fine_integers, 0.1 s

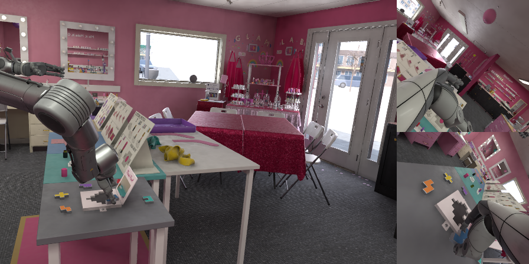R 508 -307 860, 34 -6 -94, 24 97 3, 21, tips 14 21 134, 17 67 135, 7 48 70, -11 46 63. L 519 280 1290, 29 -94 -17, -96 -28 -9, 104, tips 9 10 133, 25 -112 135, 7 -113 135, -11 -113 131. Base. Camera -65 -1308 1371, 70 69 -21, 71 -70 7
50785,-30663,86047,3476,27699,-194,2093,1364,2051,13406,1680,6743,13540,688,4786,7031,-1088,4570,6254,51911,27967,129039,15370,-12430,13759,10370,877,987,13310,2492,-11247,13484,652,-11253,13532,-1135,-11315,13132,0,0,0

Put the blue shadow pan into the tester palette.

50580,-29668,86051,-365,27992,626,619,1355,2847,13301,1767,6028,13350,679,4807,7044,-1085,4564,6277,51931,28006,129019,15356,-12437,13764,10370,877,987,13310,2492,-11248,13484,652,-11251,13532,-1135,-11315,13132,-5,7,-3
